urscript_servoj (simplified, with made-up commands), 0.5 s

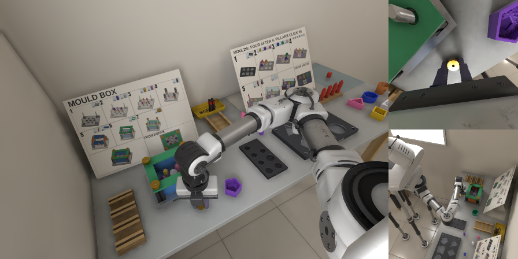R joints 37 89 -89 137 -90 92 -52, 522 171 14, 0 0 -100, -48 -88 0, 26. Torso joints 554. Base. Camera 237 259 597, 70 -25 -67, -43 -90 -11
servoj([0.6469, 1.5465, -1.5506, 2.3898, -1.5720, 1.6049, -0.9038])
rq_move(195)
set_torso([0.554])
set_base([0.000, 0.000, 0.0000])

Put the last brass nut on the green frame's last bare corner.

servoj([0.6453, 1.5726, -1.4905, 2.3872, -1.5107, 1.6268, -0.9463])
rq_move(255)
